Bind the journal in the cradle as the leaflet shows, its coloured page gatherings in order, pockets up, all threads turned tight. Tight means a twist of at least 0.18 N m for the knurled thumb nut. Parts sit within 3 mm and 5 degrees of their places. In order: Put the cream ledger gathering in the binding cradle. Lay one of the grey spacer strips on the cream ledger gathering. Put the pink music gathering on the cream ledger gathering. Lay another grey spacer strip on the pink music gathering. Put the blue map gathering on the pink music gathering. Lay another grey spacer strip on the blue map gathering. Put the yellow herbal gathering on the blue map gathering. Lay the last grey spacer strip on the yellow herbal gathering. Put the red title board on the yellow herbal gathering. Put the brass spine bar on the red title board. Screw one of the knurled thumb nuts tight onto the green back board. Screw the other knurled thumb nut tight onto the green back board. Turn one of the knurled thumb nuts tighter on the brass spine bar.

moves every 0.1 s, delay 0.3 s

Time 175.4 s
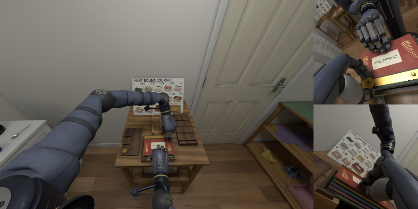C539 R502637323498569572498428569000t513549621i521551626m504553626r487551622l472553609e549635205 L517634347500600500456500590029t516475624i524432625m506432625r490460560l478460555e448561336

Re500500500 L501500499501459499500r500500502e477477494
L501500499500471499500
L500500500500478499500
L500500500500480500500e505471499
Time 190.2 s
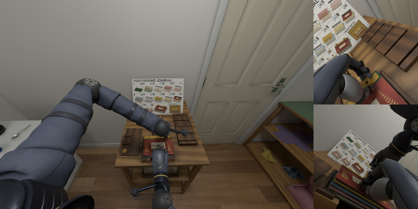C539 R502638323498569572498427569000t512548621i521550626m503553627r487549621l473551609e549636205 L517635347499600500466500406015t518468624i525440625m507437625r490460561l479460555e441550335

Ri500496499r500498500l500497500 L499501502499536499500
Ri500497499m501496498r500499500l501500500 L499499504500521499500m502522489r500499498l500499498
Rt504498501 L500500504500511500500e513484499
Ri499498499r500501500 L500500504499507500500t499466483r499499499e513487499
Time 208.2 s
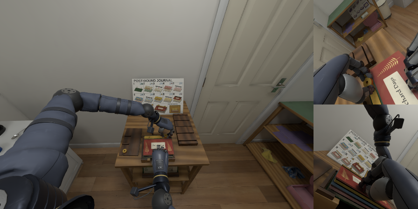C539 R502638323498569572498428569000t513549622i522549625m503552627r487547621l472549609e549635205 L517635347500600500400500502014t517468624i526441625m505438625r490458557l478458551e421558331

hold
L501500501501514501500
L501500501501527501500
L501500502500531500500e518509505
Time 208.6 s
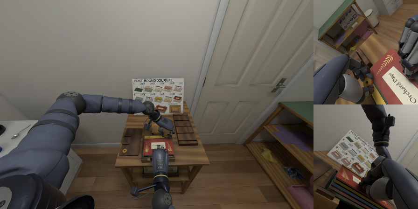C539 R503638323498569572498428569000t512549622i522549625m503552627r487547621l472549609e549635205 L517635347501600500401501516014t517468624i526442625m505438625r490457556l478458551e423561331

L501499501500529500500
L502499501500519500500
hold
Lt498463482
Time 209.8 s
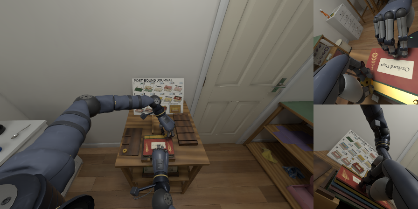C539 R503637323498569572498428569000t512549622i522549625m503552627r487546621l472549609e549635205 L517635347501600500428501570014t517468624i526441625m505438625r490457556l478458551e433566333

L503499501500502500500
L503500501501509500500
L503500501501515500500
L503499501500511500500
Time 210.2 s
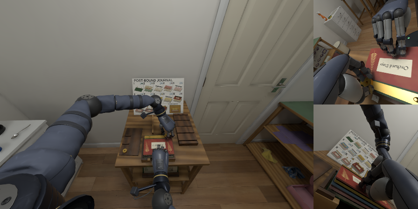C539 R503637323498569572498428569000t512549622i522549625m503552627r487546621l472549609e550635205 L517635347501600500430501571014t517468624i526442625m504438625r490457556l478458551e435567333

hold
hold
L504500501501510501500t497463481m501520490e513497502
L504500501501517501500e520497503
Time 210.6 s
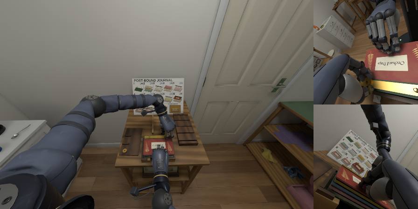C539 R503637323498569572498428569000t512549622i522549625m503552627r487546621l472549609e550635205 L517635347501600500441501581014t516468624i526442625m504438625r490457556l478458551e438567334

Ri498495498 L504499501501512500500
Lt496463481i494520491m499518491
L503499501500501500500
hold
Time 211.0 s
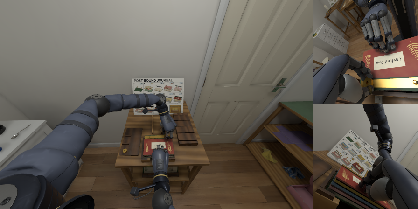C539 R503637323498569572498428569000t512549621i522549625m503552627r487546621l472549609e549635205 L517635347501600500453500589014t516469624i526442625m507438625r490457556l478458551e443567335

Lt502463482
L503499500501502500500
L504499500501510500500t507464482i490517491
L504499500500516501500
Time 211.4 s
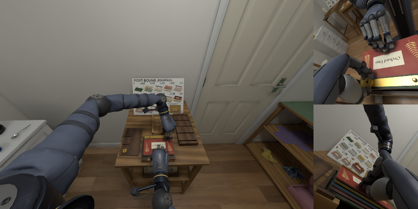C539 R503637323498569572498428569000t512549621i521550625m503552627r487546621l472549609e550635205 L517635347501600500455501589012t509468623i530446624m510436625r490457556l478458551e444567335

L504499500500512501500
Lt508463482
Li495518491
hold
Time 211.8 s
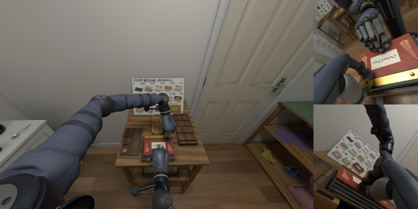C539 R503637323498569572498428569000t512549621i521550625m503553627r487546621l472549609e550635205 L517635347500600499468501595014t510468623i526443625m510435625r490457556l478458551e447567335

Lt507471489i496514494m496515494
Lt502489497i498504498m498505498
Lt499501500i499499500m500499500
Lt499502500i499498500m502498500
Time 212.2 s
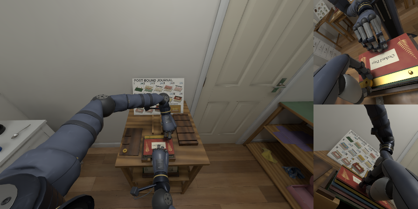C539 R503637323498569572498428569000t512549621i521550625m503553627r487546621l472549609e550635205 L517635347500600499470501595014t510469623i526444624m510435625r490457556l478458551e448567335

Lt499502500i499498500m501497500
Lt499503499i499498499m501496499
Lt502504500i500493500m498496500r500500503l500501501
Lt504503501i499492500m497499500r500501504l501502505
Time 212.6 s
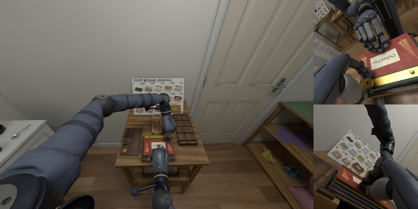C539 R503637323498569572498428569000t512549621i521550625m503553627r487546621l472549609e550635205 L518635347501600499470501595021t510472624i526439625m510434626r490457556l478458551e448567335

Li498493500r500502507l500501504
Lt503500500i499498500m498501500r500501504l500501503
Lt502499500r500499503l500500502
Lr500500502
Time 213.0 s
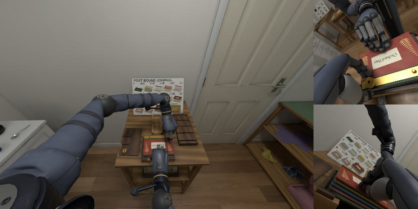C539 R502637323498569572498428569000t512549621i521550625m503553627r487546621l472549609e549635205 L518634347500600500470500595030t512476624i525431625m508430625r490458559l479460554e449567335

Li500501500r500500502l501500502
Lt500503500i500498500m499497500
Lr500500502l500500502
hold
Lr500501501
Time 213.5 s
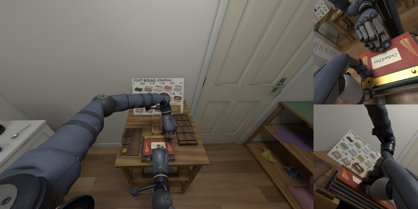C539 R502637323498569572498428569000t512549621i521550625m503553627r487546621l472549609e549635205 L518634347500600500470500595030t515475624i524431625m507431625r490459564l479460557e448567335

hold
Ll501501501
hold
L500498500
L500494500
L498489500500498500500
L492486499500495500500
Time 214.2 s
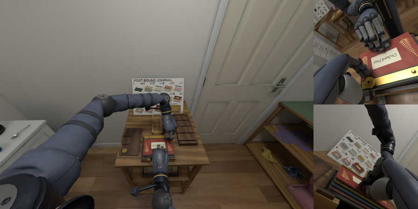C539 R502637323498569572498428569000t512549621i521550625m503553627r487546621l472549609e549635205 L518634347500600500470500595035t514478624i524429625m506428625r490460566l479461560e448567335

L479489495500489500500e465491497
L465494491500481500500e446491492
L453500488500475500500e433495484
L447505487500471500500e426496474
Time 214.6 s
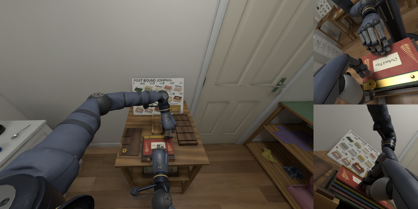C539 R502637323497569572498428569000t512549621i521550625m503553627r487546621l472549609e549635205 L515630346500600500464500593035t514478624i524429625m506428625r490460566l479461560e445565335

L445507486499470500500e428496466
L445506486499470499500e433495459
L445507486500470500500e437494452
L446507486500470500500e445493448
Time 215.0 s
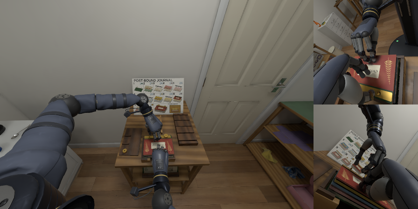C539 R503637323498569572498428569000t512549621i521550625m503553627r487546621l472549609e549635205 L494630341500600501431499572035t514478624i524429625m506428625r490460566l479461560e417562328

L447507486499471500500
L450508488499473500500
L461511490500479500500
L475514494500486500500
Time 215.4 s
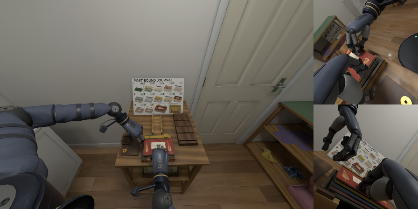C539 R503637323498569572498428569000t512549621i521550625m503553627r487546621l472549609e549636205 L470633335500600501406500534035t514478624i524429625m506428625r490460566l479461560e390560308

L488518498500493500500
L496519500
L500515501
L501509501
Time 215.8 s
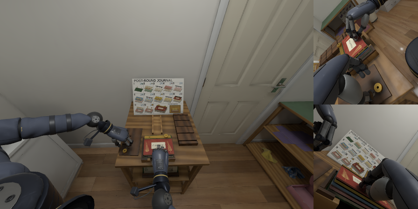C539 R503637323498569572498428569000t512549621i521550625m503553627r487546621l472549609e549635206 L455639331501600500400501506035t514478624i524429625m506428625r490460566l479461560e377558289

L501504501
hold
hold
L500502500
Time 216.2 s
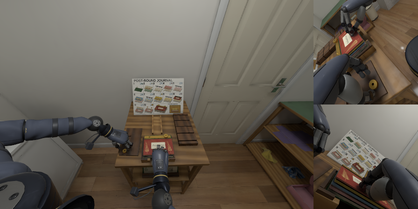C539 R502637323498569572498428569000t512549621i521550625m503553627r487546621l472549609e549635205 L455644331501600501400501506035t514478624i524429625m506428625r490460566l479461560e378559290

L500505500
L500508500499500501500
L501510500
L500511500
L500510500
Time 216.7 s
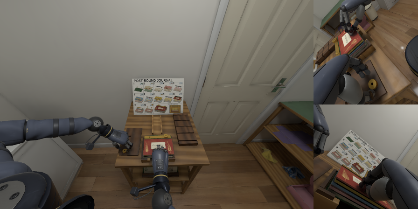C539 R502637323498569572498428569000t512549621i521550625m503553627r487546621l472549609e549635205 L455645331501600501400501506035t514478624i524429625m506428625r490460566l479461560e378559291

L500507500
L500504500
L500502500
hold
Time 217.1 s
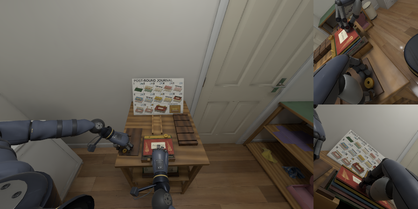C539 R502637323498569572498428569000t512549621i521550625m503553627r487546621l472549609e549635205 L455650331500600500400500506035t514478624i524429625m506428625r490460566l479461560e379560293

hold
Lt501495500i500505500m500505500
hold
Lm500505500
Lt500496500i500505500m500505500
